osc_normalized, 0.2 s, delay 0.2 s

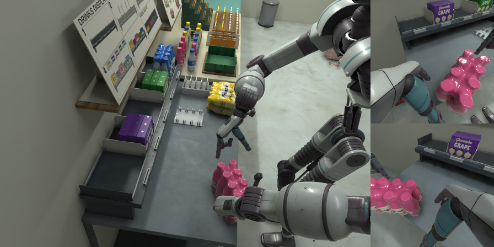R 433 165 123, -37 32 -87, 92 21 -32, 85, tips 21 -13 152, 22 129 153, 8 54 93. L 421 471 122, -35 -33 -88, -94 13 32, 83, tips 22 14 152, 22 -124 154, 8 -54 93. Base. Camera 562 1095 1089, 8 -74 -67, -99 -15 5

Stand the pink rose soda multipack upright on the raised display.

[0.050, 0.081, -0.033, -0.003, -0.105, 0.060, -0.43, 0.000, 0.000, 0.000, 0.000, 0.000, 0.000, 0.000, 0.000, 0.000, -0.048, -0.004, -0.031, 0.046, -0.083, 0.138, -0.39, 0.000, 0.000, 0.000, 0.000, 0.000, 0.000, 0.000, 0.000, 0.000, 0.000, 0.000, 0.000]
